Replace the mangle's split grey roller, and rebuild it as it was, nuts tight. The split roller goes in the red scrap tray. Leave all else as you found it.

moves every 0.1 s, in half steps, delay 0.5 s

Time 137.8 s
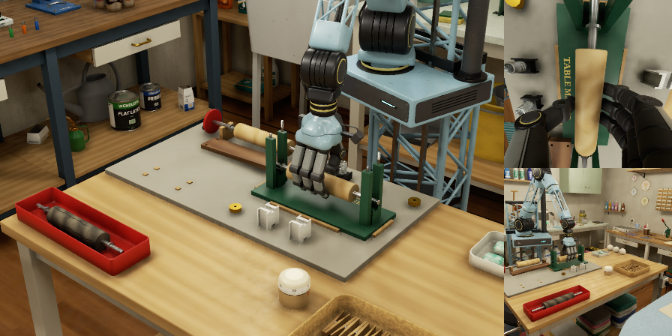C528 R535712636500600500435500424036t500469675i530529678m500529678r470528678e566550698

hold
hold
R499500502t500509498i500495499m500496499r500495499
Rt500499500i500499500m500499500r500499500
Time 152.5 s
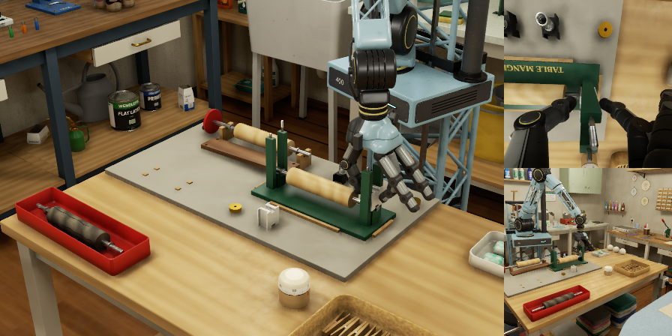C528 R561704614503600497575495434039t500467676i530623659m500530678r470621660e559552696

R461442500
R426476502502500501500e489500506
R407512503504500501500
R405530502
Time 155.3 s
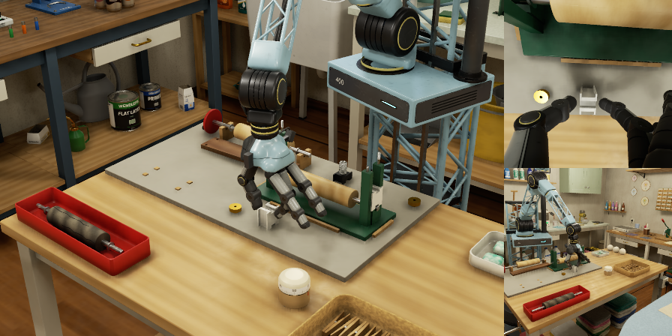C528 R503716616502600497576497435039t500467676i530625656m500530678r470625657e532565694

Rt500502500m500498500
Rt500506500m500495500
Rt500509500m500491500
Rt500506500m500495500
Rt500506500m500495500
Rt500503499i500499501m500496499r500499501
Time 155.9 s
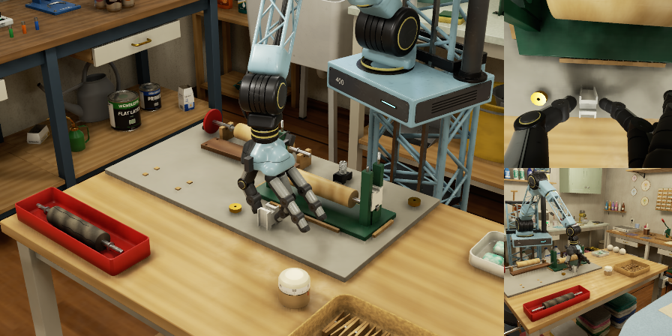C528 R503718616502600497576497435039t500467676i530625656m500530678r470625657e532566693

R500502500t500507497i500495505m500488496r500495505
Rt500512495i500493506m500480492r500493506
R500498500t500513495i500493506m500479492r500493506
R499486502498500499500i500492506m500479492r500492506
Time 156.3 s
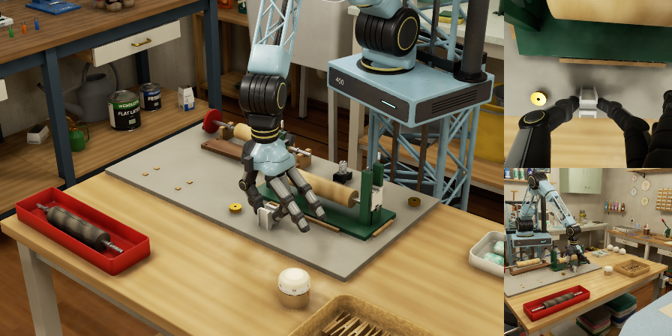C528 R503717616502600497576497435027t500474676i530625656m500524678r470625657e532566693

R499468502t500513496i500492506r500492506
R502440507499500497500i500492506r500492506
R503418514501500498500i500492505r500492505
R504406529i500492505r500492505
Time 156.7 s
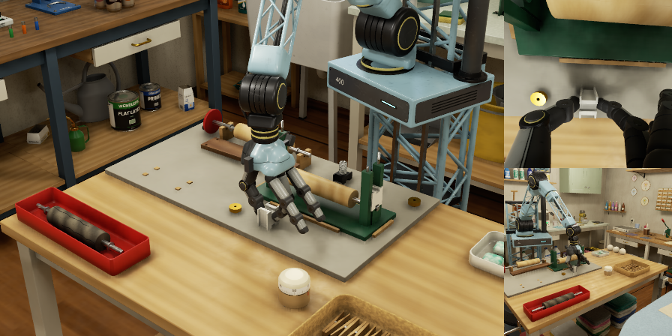C528 R503718616502600497576497435024t500475675i530619662m500523678r470619662e531566693

R505406543i500492505r500493504
R508412559i500492504r500493504
R511420573
R513432584i500496502r500495502
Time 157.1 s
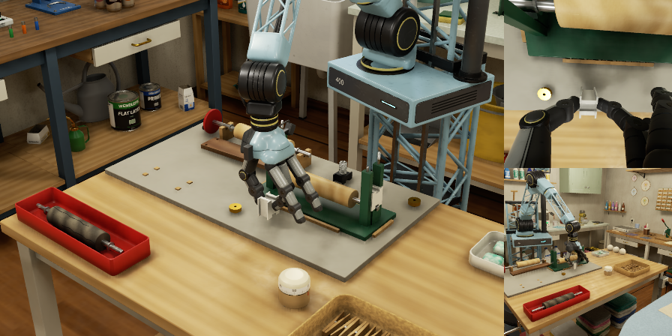C528 R503709617503600496576495435024t500476675i530611668m500523678r470611668e533563697

R513440590i500495502r500496502
R512444592
R513450590r500496502
R513470584
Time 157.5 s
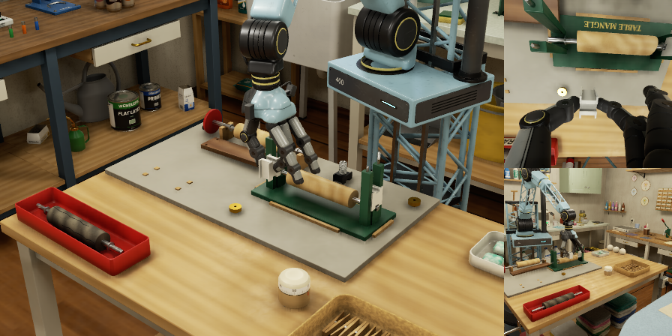C528 R505689627502600496576496435024t500476676i530601674m500523678r470602673e541552711

R510492570
R506520541
R501536513
R500530500
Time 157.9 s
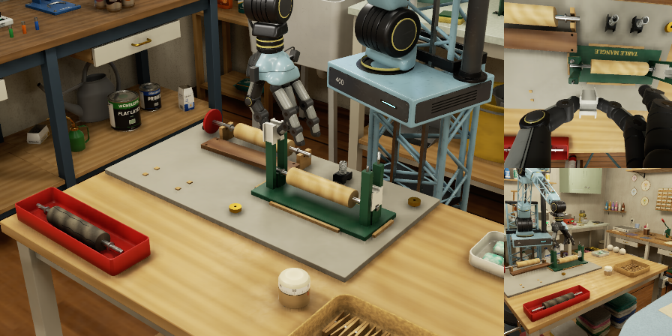C528 R508676646502600496576496435024t500476676i530596676m500523678r470598675e554542727

hold
R501500503
hold
hold
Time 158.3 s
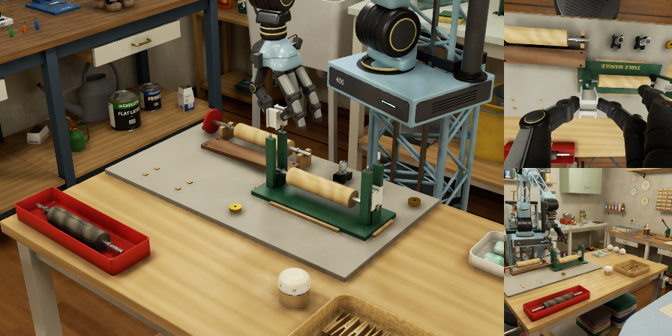C528 R510676658503600496576496435024t500476676i530595676m500523678r470595676e562538736

hold
R499504502
R497508501502498501500
R498512499
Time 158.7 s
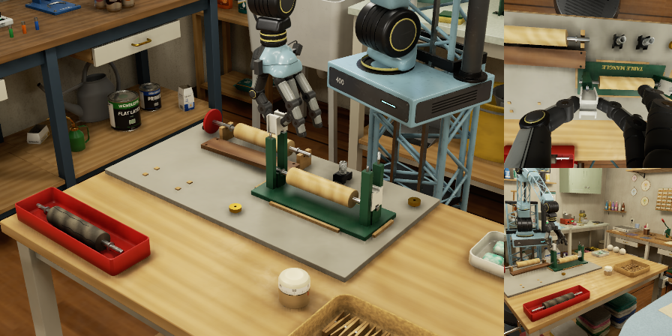C528 R510679658503600497576496435024t500476676i530595676m500523678r470595676e560539734

R500514500
hold
R500502500
hold
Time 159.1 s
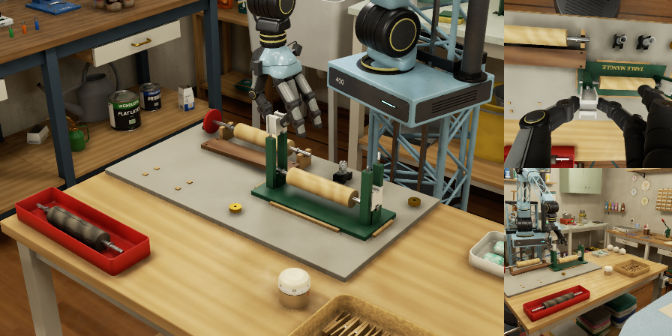C528 R509680658503600497576496435024t500476676i530595676m500523678r470595676e560539734

hold
R500518500
R499536502
R499552502
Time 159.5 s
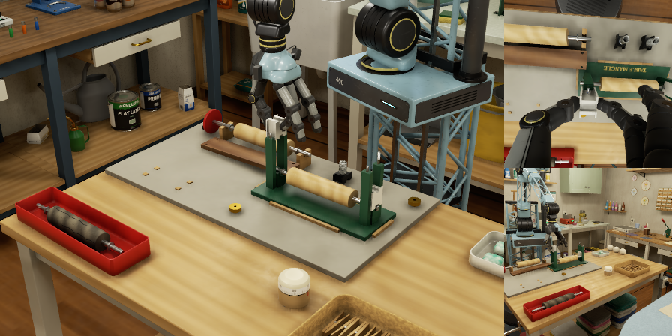C528 R509682658503600498576497435024t500476676i530595676m500523678r470595676e558540733

R500556500
R500558500
R499558502
R499548502
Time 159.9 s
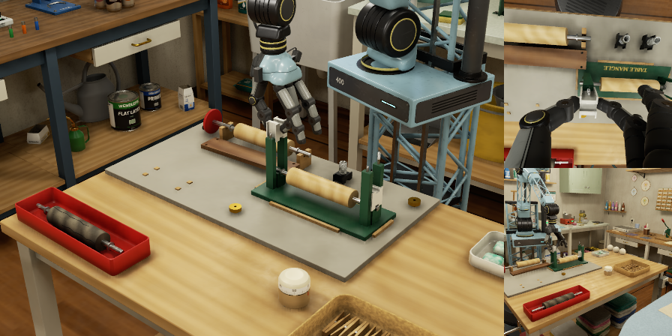C528 R509685658503600498576497435024t500476676i530595676m500523678r470595676e557540732

R500536500
R500526500
R499518502
R499510502
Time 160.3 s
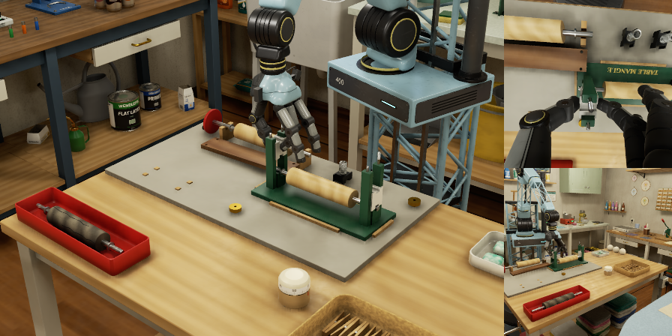C528 R509697658503600498576497435024t500476676i530595676m500523678r470595676e550543727

hold
hold
Rt500509497m500484495
R500500500500502500500t500503499m500494498
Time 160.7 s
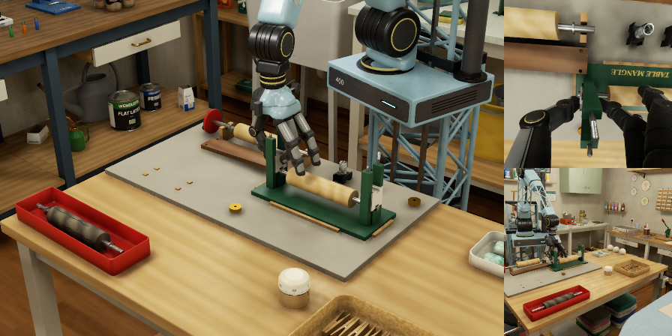C528 R509704658503600498576497435024t500476676i530595676m500523678r470595676e545546723

Rt500499500m500501500
hold
Rt500499500
Rt500499500m500500499
Rt500497500m500502500
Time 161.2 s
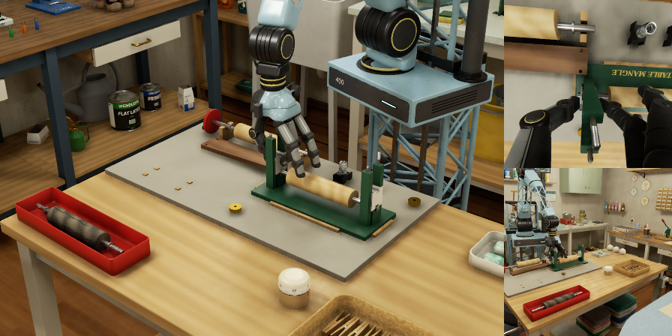C528 R509705658503600498576496435024t500476676i530595676m500523678r470595676e544546722

Rt500493500i500510495m500506500r500510495
Ri500519489r500517491
Rt500496500i500520488m500504500r500522486
R500496500i500518487m500501500r500519487
R500482500i500511492r500511491
R500466500i500508494r500508493
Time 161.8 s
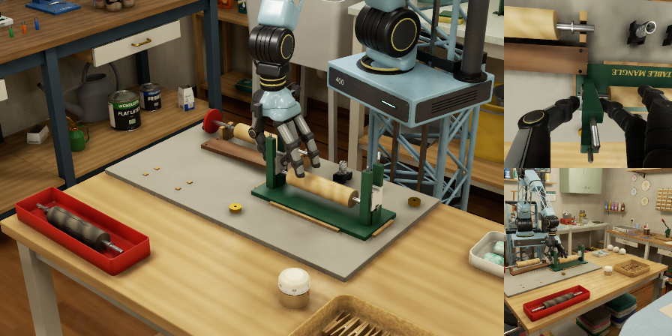C528 R509705658503600498576496435029t500473676i530595676m500525678r470595676e544546722

R499448502i500505496
R499436502500498500500r500504497
R500430500
R501434498i500501499
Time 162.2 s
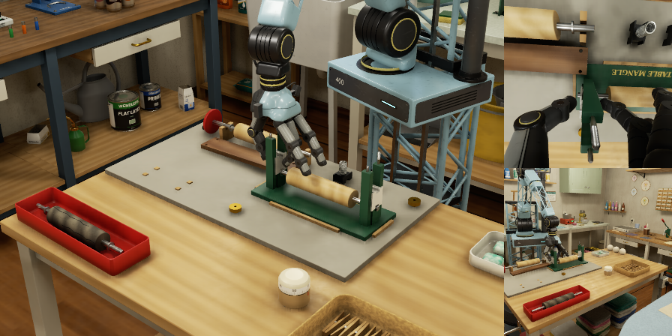C528 R509705658503600498576496435039t500468676i530615664m500530678r470616664e545546722

R501450498503500503500
R500468500505500504500
R500486500505500504500
hold
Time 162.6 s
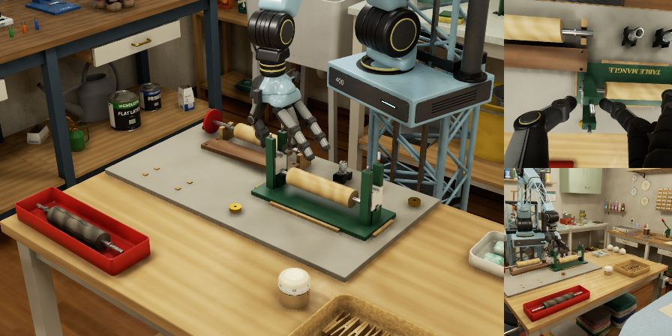C528 R509695658502600497576497435039t500468676i530623658m500530678r470624657e551543728

R500500500500500500500
hold
hold
hold
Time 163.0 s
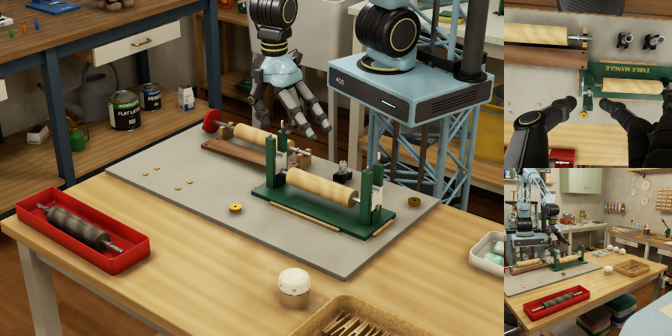C528 R509684658500600499576499435039t500468676i530624657m500530678r470625657e558540732

Rt500491503i500496504m500508503r500495504
Rt500472506i500485511m500523504r500485511
Rt500453504i500474518m500545503r500477516
Rt500449498i500471517m500547499r500472516
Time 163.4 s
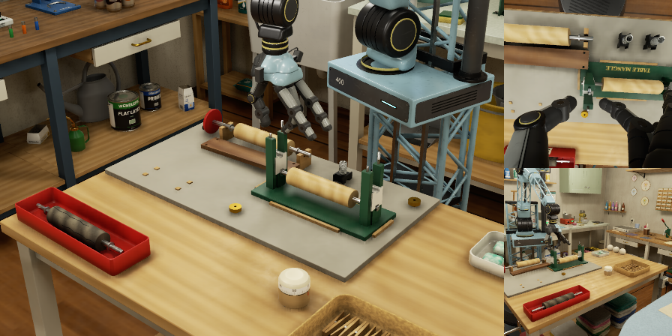C528 R509683658500600500576500435039t500468676i530624657m500530678r470625657e558540732

Ri500479511r500479511
Rt500479494m500521495r500487506
Rt500490496m500510497
hold
R500496500t500498499i500497501m500499500r500497501
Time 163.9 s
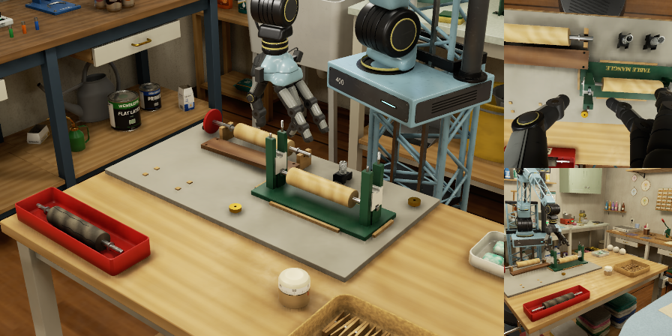C528 R509683658500600500576500435101t500437682i530607670m500561683r470608669e558540732

R500478504500504500500t500503499i500494500m500495499r500494500
R498460510500510500500t500508500i500491500m500491500r500491500
R498456523500520500500t500510500i500490500m500490500r500490500
R496466533500530500500t500511500i500490500m500490500r500490500
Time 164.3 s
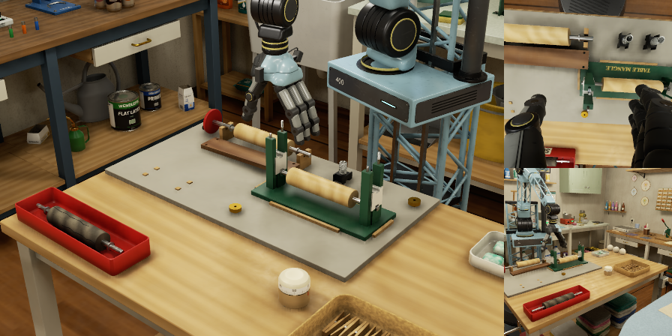C528 R509683658500600500576500435152t500411677i530591678m500589679r470591678e558540732

R494478538500534500500t500509500i500490500m500490500r500490500
R493488540501536498500t500507500i500489500m500489500r500490500
R494496538501536498500t500506500i500489500m500489500r500490500
R492500538502536501500t500506500i500489500m500489500r500489500
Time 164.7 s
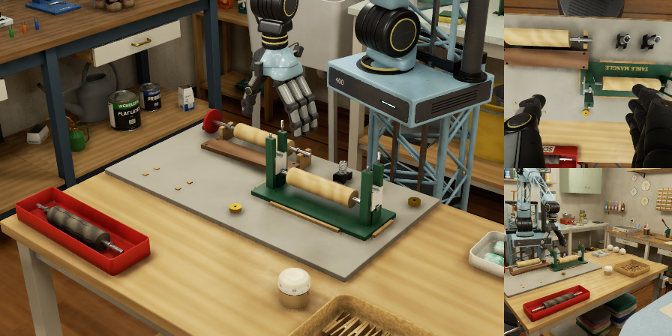C528 R509679659500600499574500433148t500412676i530585678m500584678r470585679e561539734

R494500538502534501500t500507500i500489500m500489500r500489500
R494502538500534500500t500508500i500489500m500489500r500489500
R494502538500536500500t500509499i500489500m500489500r500489500
R496502539500536500500t500509499i500488500m500489500r500489500
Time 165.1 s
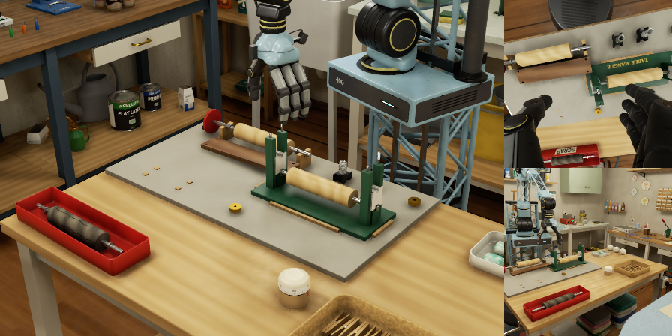C528 R508673668500600499553499415122t500424677i530570678m500570678r470571679e569536740

R494502538500536500500t500510500i500488500m500489500r500489500
R494504538500536500500t500510500i500488500m500488500r500489500
R494506538502534501500t500511500i500495500m500495500r500489500
R494508538502534501500t500510500i500495500m500495500r500495500
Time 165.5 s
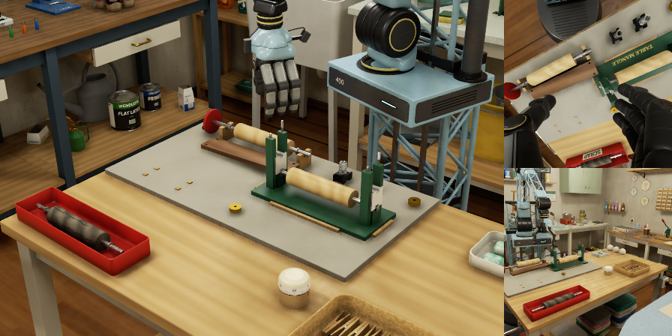C528 R506674675500600499532500405104t500430677i530559678m500558678r470559678e571536742

R494510538500536500500t500510500i500496500m500496500r500495500
R494512538500536500500t500510500
R495518541500534500500t500501500i500499500m500499500r500498500
R494522538500534500500t500510499i500493499m500494499r500494499
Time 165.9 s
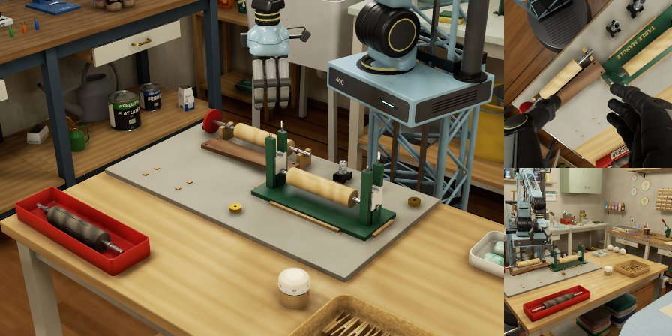C528 R505674683500600499505499400081t500441676i530545678m500545678r470546678e574535745

R494526538500536500500t500502500i500499500m500499500r500500499
R494534538502536501500t500505500
R494548538502536501500t500503500m500502500r500502500
R495562536500534500500
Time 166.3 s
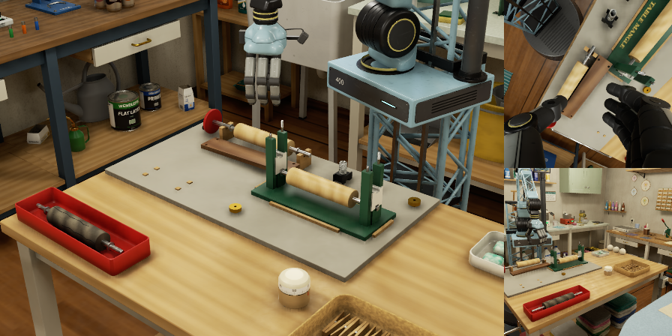C528 R504677693500600499476499403063t500453676i530539678m500539679r470539679e576535747

R495574530500526500500
R498580523500520500500t500501500
R499568513500512500500
R500550506
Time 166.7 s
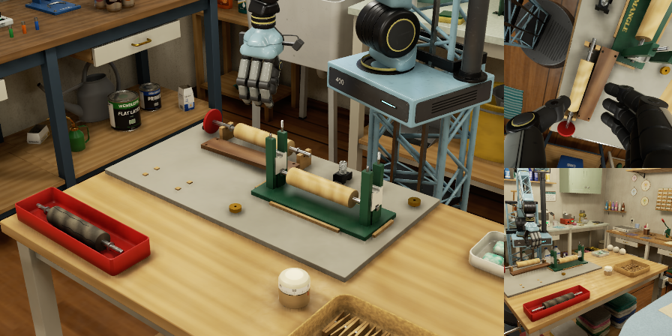C528 R503682700499600499454499411057t500457676i530537678m500537678r470537678e574535747

R499526502
hold
hold
hold
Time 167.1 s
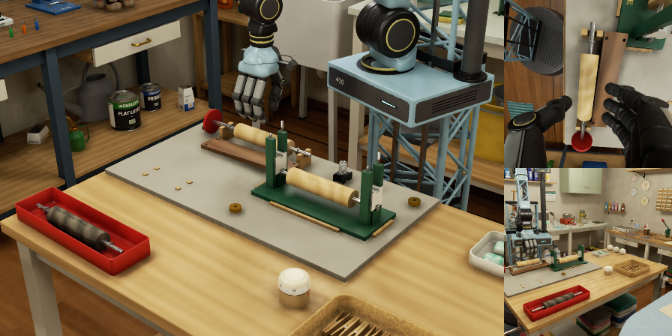C528 R502698706500600499436500423056t500459676i530538678m500538678r470538678e563537743

R490520509496502505500
R483540517493502508500
R485550516
R491548507497500503500
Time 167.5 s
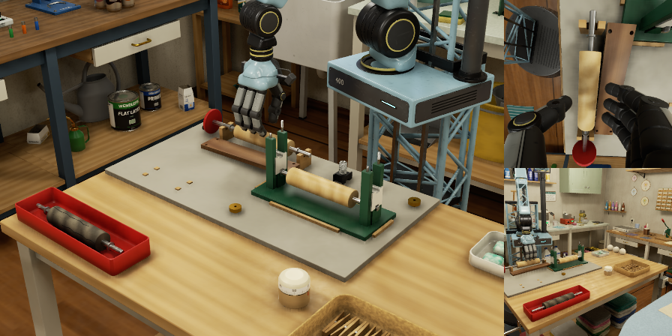C528 R502705707500600499435500424056t500459676i530538678m500539678r470538678e556539740

R497538503
R501526503499500502500
R502512501
hold
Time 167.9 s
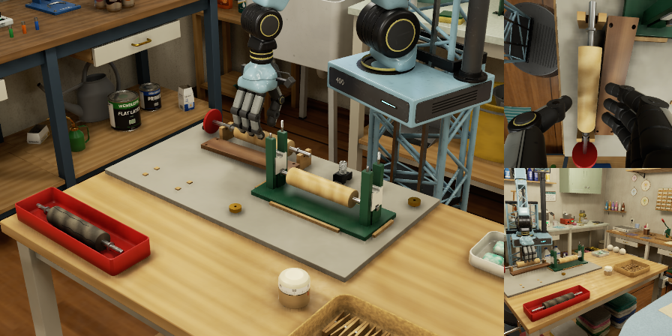C528 R500709709497600497434496425056t500459676i530538678m500539678r470538678e553540740

hold
hold
Rt500504500i500496500m500496500r500497500
R500498500t500507500i500493500m500493500r500493500
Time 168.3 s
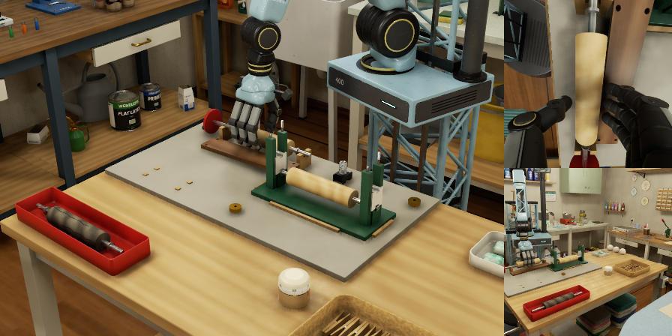C528 R499717710496600495434494425056t500459676i530538678m500539678r470538678e544543737

Rt500510500i500495500m500490500r500490500
Rt500505500i500494500m500495500r500495500
Rt500505500i500494500m500495500r500495500
R500500500t500506498i500496499m500497499r500497499
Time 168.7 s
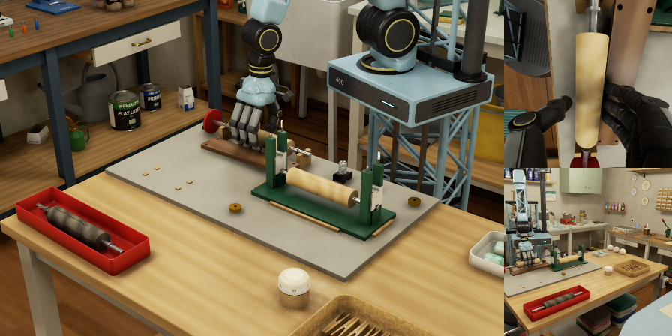C528 R499717710495600495434494425056t500459676i530538678m500539678r470538678e544543737

Rt500519493i500491497m500490497r500491497
Rt500530487i500485495m500484495r500485495
R500492500t500528489
R500478500t500528490i500485496m500484496r500484496
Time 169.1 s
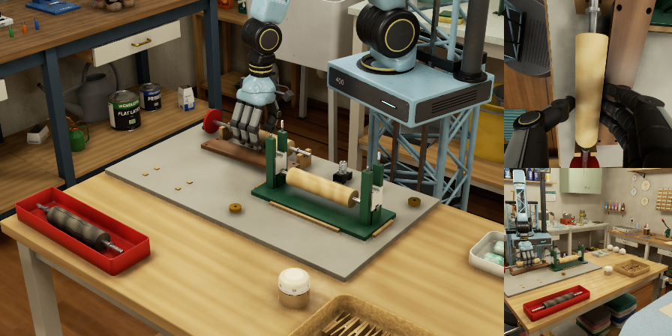C528 R499717710495600495434494425041t500467676i530531678m500531678r470531678e544543737

R500454500t500527490
R501428496
R504404491
R509396482t500526491m500485496r500485496
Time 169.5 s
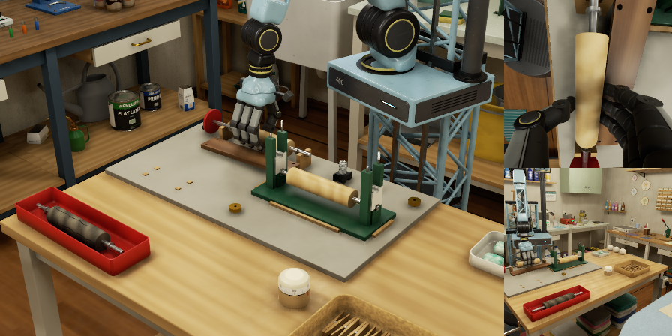C528 R499717710496600496434494425036t500470675i530529678m500530678r470530677e544543737

R513398471t500525491i500486496
R518404458r500486496
R526412443t500524491i500487496m500486496
R533424431
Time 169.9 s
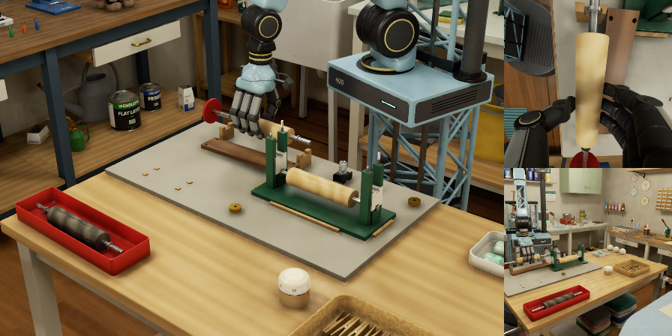C528 R499706709495600495434493425036t500470675i530529678m500529678r470530678e553540740

R536442422t500524492
R540458412
R542470407498498499500
R545482406r500487496
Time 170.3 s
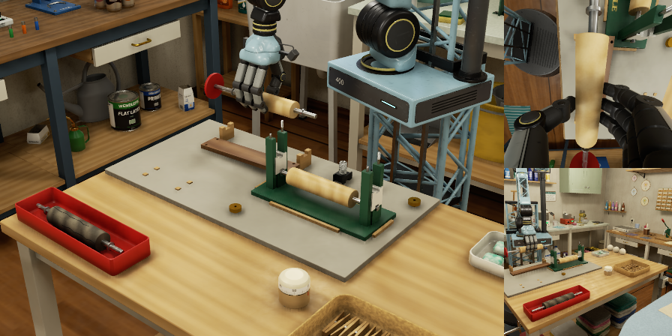C528 R502685702495600495434493425036t500470675i530529678m500529678r470530678e573535747

R545490404
R543494403
R545496404t500523492i500488497m500487496
R545496404
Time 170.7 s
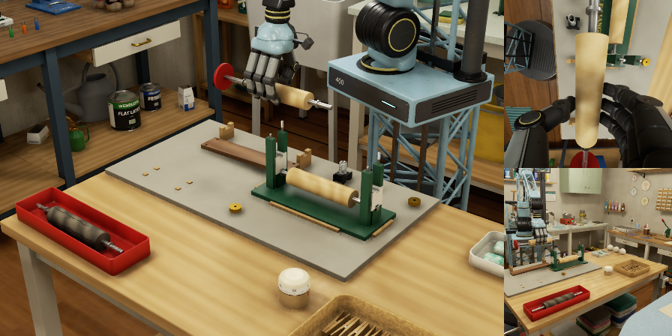C528 R510674685495600496434494425036t500470675i530529678m500529678r470529678e582534749

R544502408
R542516411
R535536426
R525560445
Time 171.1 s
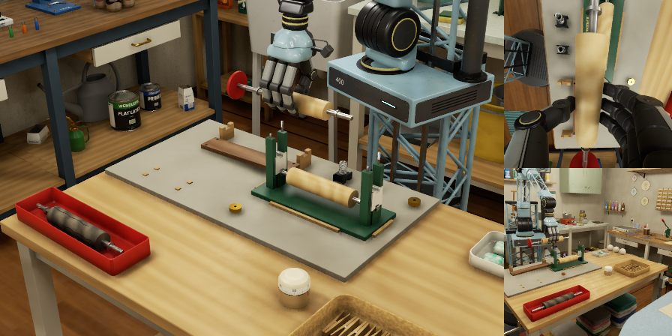C528 R520673664495600495435493424036t500470675i530529678m500529678r470530678e578535744

R514576469
R506582490498500499500
R502574501t500522493
R500560504
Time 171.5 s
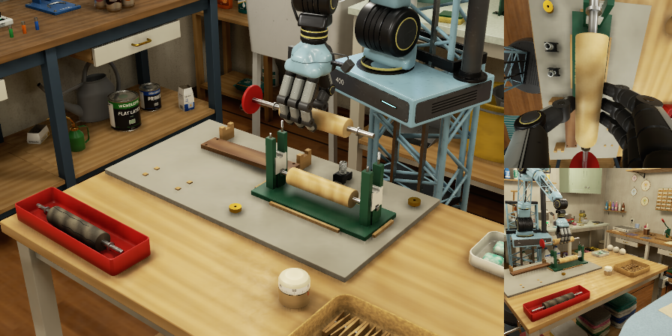C528 R529675645496600495435493424036t500470675i530529678m500529678r470530678e571537734

R499536504
R499514504
hold
R499496502t500522493i500489497m500488497r500488497
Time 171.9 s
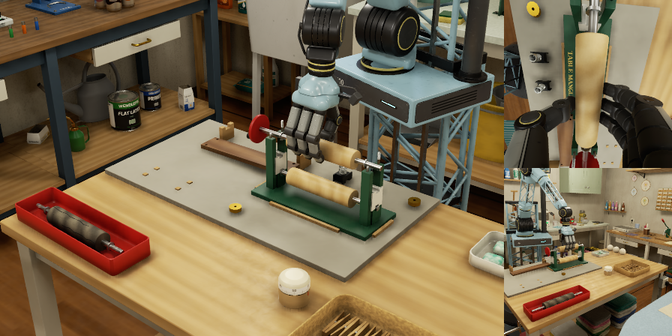C528 R532692638496600495435494424036t500470675i530529678m500529678r470529678e561542721

Rt500521493
hold
hold
R500500500502500501500
